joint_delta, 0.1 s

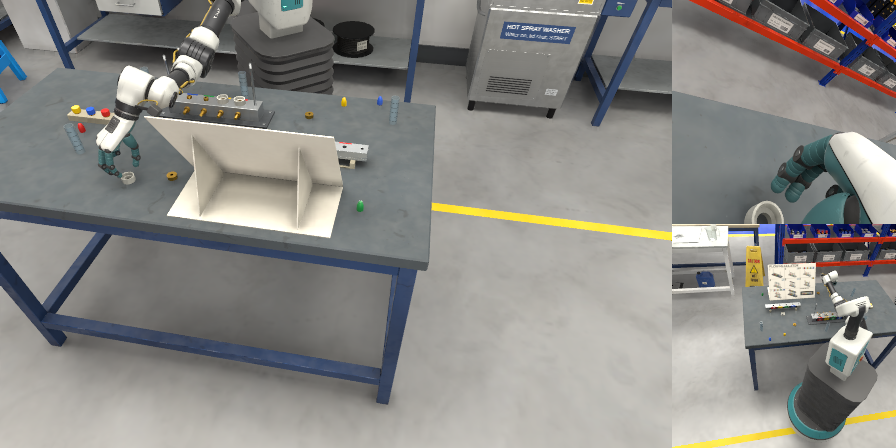R joints 59 44 45 1 -76 41, 514 -718 895, 0 0 -100, 32 -95 0, 38, tips 15 20 124, 24 73 126, 7 74 125, -10 40 66, -21 39 59. Torso joints 258. Base. Camera 1625 -722 1663, -60 36 -71, 50 87 1

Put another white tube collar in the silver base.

R503502478503527487499t500500500i500501500r500500499l500500500 B500500500
